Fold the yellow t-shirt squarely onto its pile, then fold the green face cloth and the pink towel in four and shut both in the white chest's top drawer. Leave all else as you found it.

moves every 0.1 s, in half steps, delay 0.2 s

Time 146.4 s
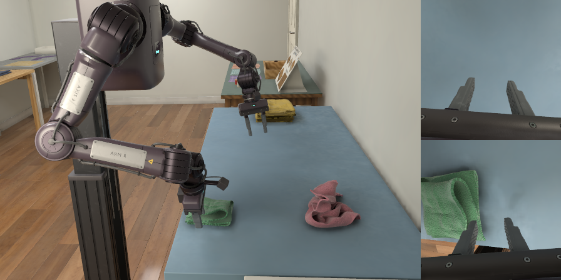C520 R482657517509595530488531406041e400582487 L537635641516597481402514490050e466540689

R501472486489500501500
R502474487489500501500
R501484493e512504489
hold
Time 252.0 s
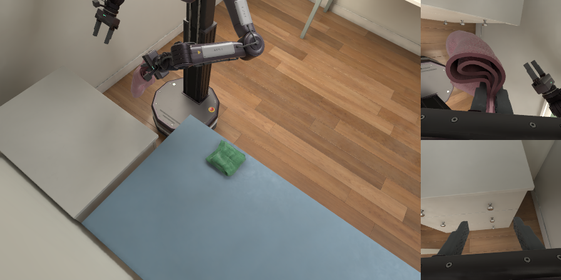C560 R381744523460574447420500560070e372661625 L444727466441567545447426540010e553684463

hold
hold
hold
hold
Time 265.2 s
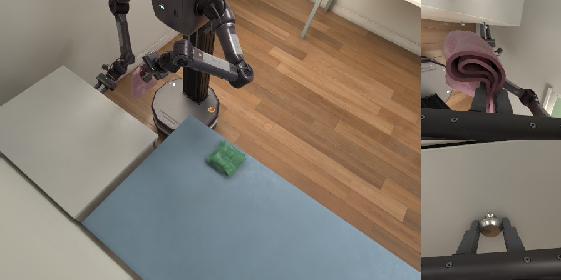C560 R362818494442526423420500560034e392746599 L444727466441567545447426540010e549712453

R525498533
R525498533e499496513
R529498538
R533498543
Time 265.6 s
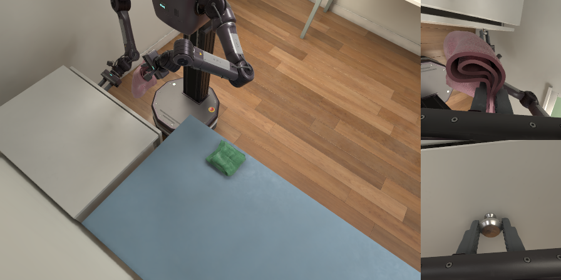C560 R366818500442526423420500560034e393746603 L444727466441567545447426540010e549712453

R536498545
R537498547
R537498547
R536498545
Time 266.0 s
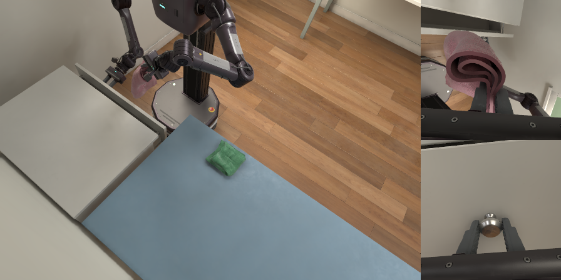C560 R372818508442526423420500560034e394745608 L444727466441567545447426540010e549712453

R536498545
R536498545
R536498545
R536498542e506498513
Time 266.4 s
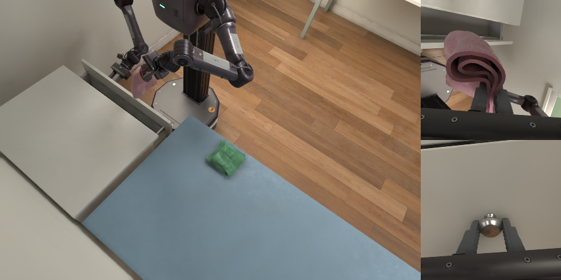C560 R378818516442526423420500560034e396744613 L444727466441567545447426540010e549712453

R534498541e506498510
R531498537
R529498533
R528498531
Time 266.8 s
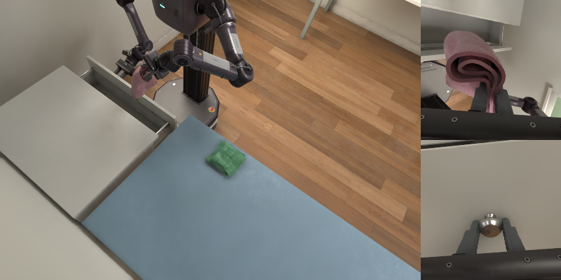C560 R383818523442526423420500560034e397743615 L444727466441567545447426540010e549712453

R527498530
R525498529e517500519
R524498526e520500521
R524498526e519500518
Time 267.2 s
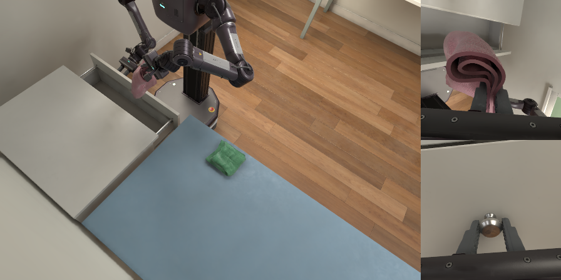C560 R387818528442526423420500560034e399743618 L444727466441567545447426540010e549712453

R524498526e516498516
R524498523e517498515
R520498521e515500514
hold
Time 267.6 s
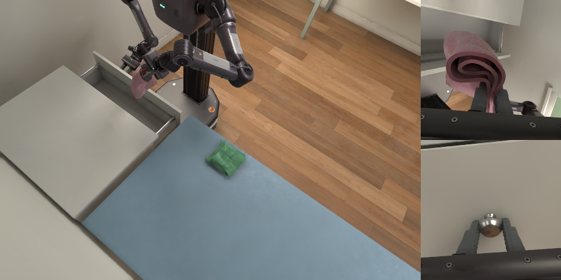C560 R389818532442526423420500560034e402742622 L444727466441567545447426540010e549712453

R513498510
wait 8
R512498512
R514498515e512498512
R516498521e518496517
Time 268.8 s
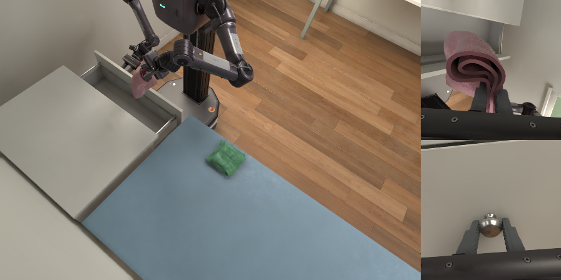C560 R390818533442526423420500560034e403742623 L444727466441567545447426540010e549712453

R518498525e516496516
R519498527e514496515
R519498527e516496516
R520498528e516494516
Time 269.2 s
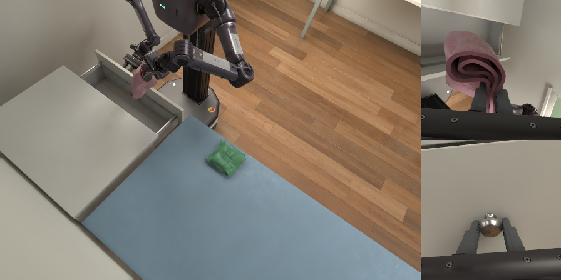C560 R392818535442526423420500560034e406742626 L444727466441567545447426540010e549712453

R521498531e518494517
R525498533e519494518
R525498533e518494517
R523498532e518494517
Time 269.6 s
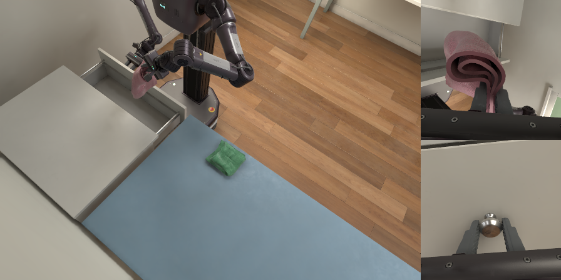C560 R395818540442526423420500560034e410741629 L444727466441567545447426540010e549712453

R522498529e519494516
R519498527e517494515
R518498525e517494515
R516498524e515494514
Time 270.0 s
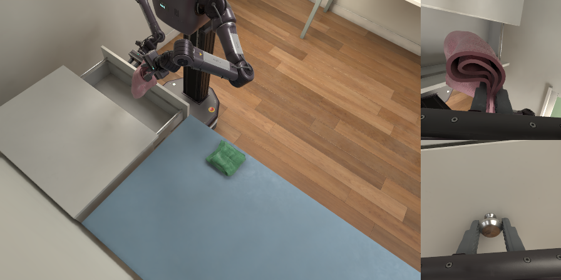C560 R398818544442526422420500560034e413740632 L444727466441567545447426540010e549712453

R515498523e514494511
Re509496508
R509498512
hold
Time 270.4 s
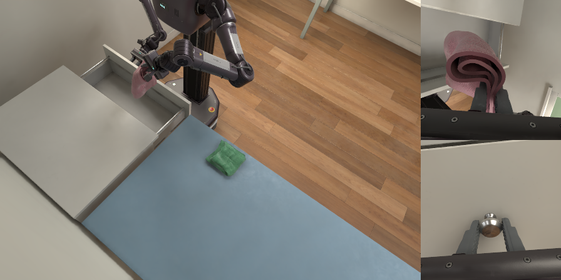C560 R400818546442526422420500560034e416739634 L444727466441567545447426540010e549712453

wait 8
R507498511500500500504
R509498512500500500510
R509498512500500500507
R507498511
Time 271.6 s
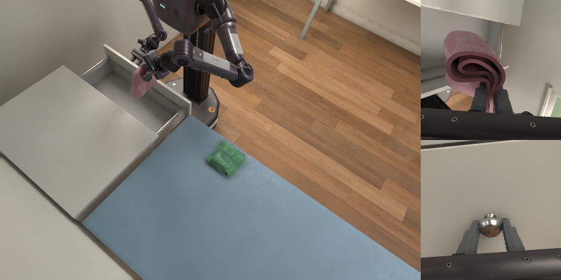C560 R400818547442526422420500560034e416739634 L444727466441567545447426540010e549712453

hold
R501498505500500500510
hold
R498500499
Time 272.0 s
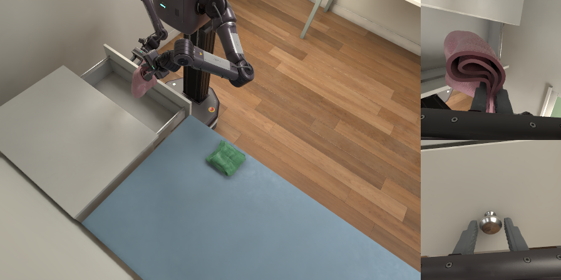C560 R401817548442526422420500560041e416738634 L444727466441567545447426540010e549712453

hold
hold
hold
R502498501500500500511
hold
